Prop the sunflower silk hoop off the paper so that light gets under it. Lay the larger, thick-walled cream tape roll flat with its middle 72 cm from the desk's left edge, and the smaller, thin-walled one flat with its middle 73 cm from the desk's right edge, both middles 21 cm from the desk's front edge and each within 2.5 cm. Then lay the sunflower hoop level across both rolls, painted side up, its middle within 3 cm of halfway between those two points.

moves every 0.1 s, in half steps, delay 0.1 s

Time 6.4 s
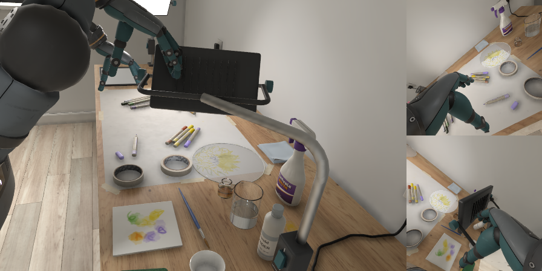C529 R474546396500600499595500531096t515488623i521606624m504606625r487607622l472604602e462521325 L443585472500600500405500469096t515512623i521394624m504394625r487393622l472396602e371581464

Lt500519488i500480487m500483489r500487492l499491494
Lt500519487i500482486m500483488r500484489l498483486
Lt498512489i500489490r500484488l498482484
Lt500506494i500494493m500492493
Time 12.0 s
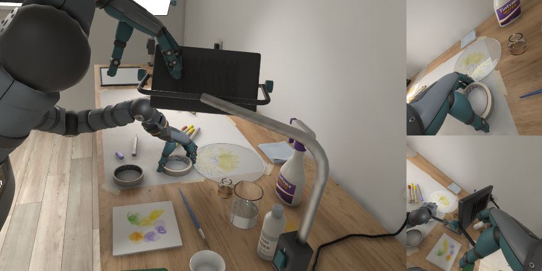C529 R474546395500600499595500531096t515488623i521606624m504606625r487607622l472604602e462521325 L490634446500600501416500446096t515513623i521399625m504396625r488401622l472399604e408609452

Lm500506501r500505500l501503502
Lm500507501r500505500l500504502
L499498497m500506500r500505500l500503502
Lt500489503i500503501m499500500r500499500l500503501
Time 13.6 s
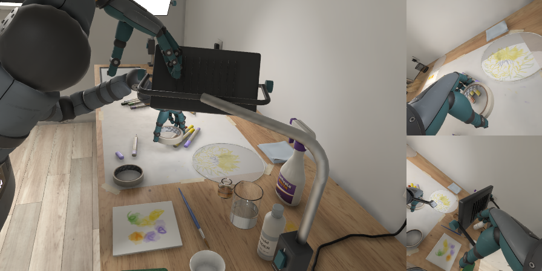C529 R474546396500600499595500531096t515488623i521606624m504606625r487607622l472604602e462521325 L480621472500600500428500430089t515505625i521402626m504402625r487406621l473408608e402601459

L461498594502478501500
L461498594502478501500
L461498594503478499500
L461498594503478499500
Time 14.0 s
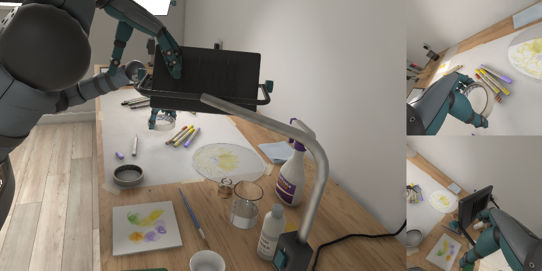C529 R474546396500600499595500531096t515488623i521606624m504606625r487607622l472604602e462520325 L472620493500600500440500420089t515505625i521402626m504402625r487406621l473408608e395596462

L460498592500478500500
L462496593500478500500t499488502i499506501
L462498593503480499500
L462498593503480499500
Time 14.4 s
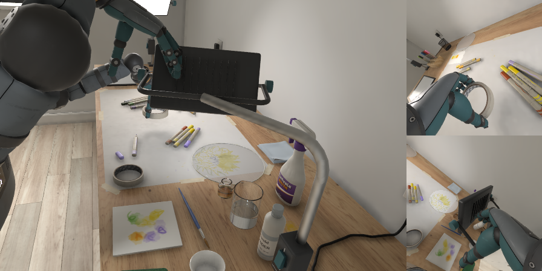C529 R474546396500600499595500531096t515488623i521606624m504606625r487607622l472604602e462520325 L463620515500600499455499411089t515506625i521402626m504402625r487407621l473408608e395592463

L463498586502480501500
L469498574502482501500
L477498556503486499500
L484498537502492501500
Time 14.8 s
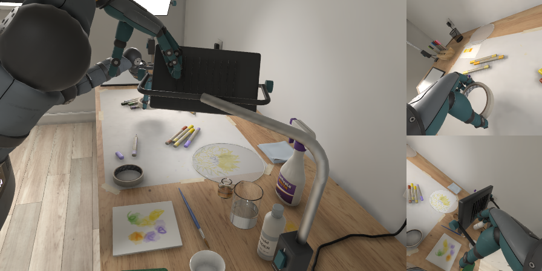C529 R474546396500600499595500531096t515488623i521606624m504606625r487607622l472604602e462520325 L456621534500600499468499405089t515506625i521402626m504402625r487407621l473408608e401588464

L490496520502496501500
Lt500489502m500506501
hold
hold
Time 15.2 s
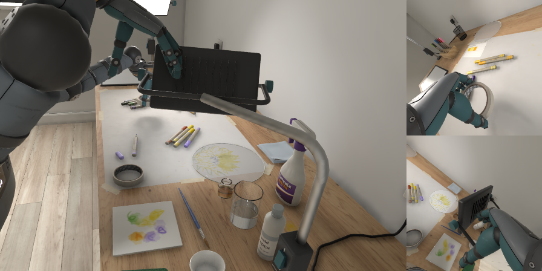C529 R474546395500600499595500531096t515488623i521606624m504606625r487607622l472604602e462520325 L454620538500600500470500404089t515506625i521402626m504402625r487407621l473408608e405585464

hold
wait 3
L495518496
L495540497
L494548499
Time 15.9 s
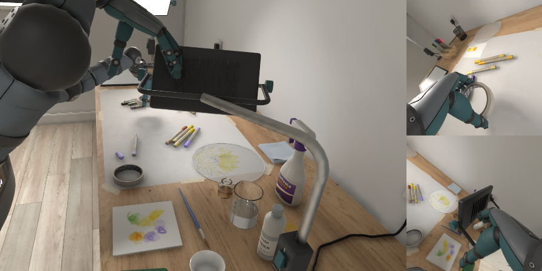C529 R474546395500600499595500531096t515488623i521606624m504606625r487607622l472604602e462520325 L454622538500600500470500404089t515506624i521402626m504403626r487407621l473408608e404586464

L495542497
L497534496
L497524496
L497512496
